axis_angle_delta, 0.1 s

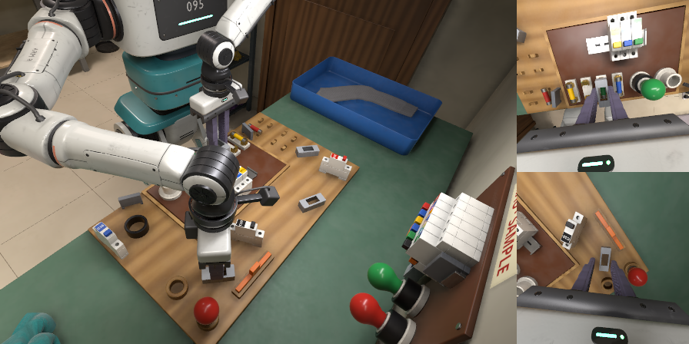R 559 -288 70, -1 0 -100, 77 -64 -1, 38. L 305 -69 75, 0 0 -100, 9 -100 0, 25. Base. Camera 765 -440 613, -43 52 -74, 71 70 8

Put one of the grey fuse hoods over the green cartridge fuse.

right position: 0.4 -0.1 -1.0; rotation: -0.08 -0.30 0.95 2.6
left position: 0.0 0.0 0.0; gripper: 0.0
base: 0.0 0.0 0.0
